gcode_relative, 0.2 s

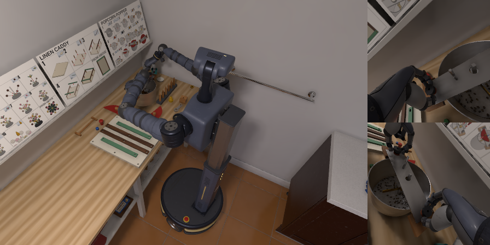R 701 -287 1000, 0 0 -100, 65 76 0, 27, tips 15 26 125, 24 68 125, 6 68 125, -10 40 66, -21 39 60. L 635 -38 1001, 0 -1 -100, -94 -33 0, 29, tips 15 -25 124, 24 -68 125, 6 -69 125, -10 -40 66, -21 -39 59. Base. Camera -334 761 2090, 36 -56 -75, -79 -60 7

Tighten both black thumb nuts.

T1 G91 G1 X-0.4 Y0.0 Z-0.5 A0.2 B0.1 C11.0 S9.1
T1 M100 (thumb) 0.1 3.9 0.0
T1 M100 (index) 0.0 -3.4 0.0
T1 M100 (middle) 0.0 -4.4 0.0
T2 G91 G1 X-0.1 Y-0.4 Z0.4 A0.2 B-0.1 C10.9 S22.3
T2 M100 (thumb) 0.2 -2.3 0.0
T2 M100 (index) 0.0 4.4 0.0
T2 M100 (middle) 0.0 3.5 0.0
